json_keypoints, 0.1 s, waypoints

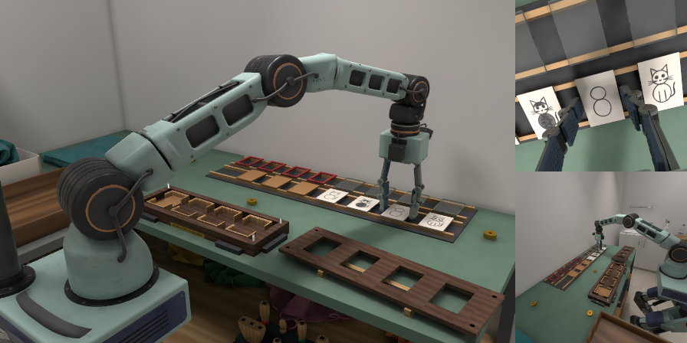R 671 -229 34, 0 0 -100, 0 -100 0, 60. Base. Camera -336 -601 512, 73 58 -35, 61 -79 -3
{"arm": {"points": [670.9, -228.8, 153.7, 670.8, -188.7, 33.7, 670.7, -268.9, 33.7]}, "base": [0.0, 0.0, 0.000]}

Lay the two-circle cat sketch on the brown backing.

{"arm": {"points": [668.7, -229.1, 154.6, 670.2, -193.7, 34.7, 670.1, -263.9, 34.6]}, "base": [-0.1, 0.3, 0.000]}
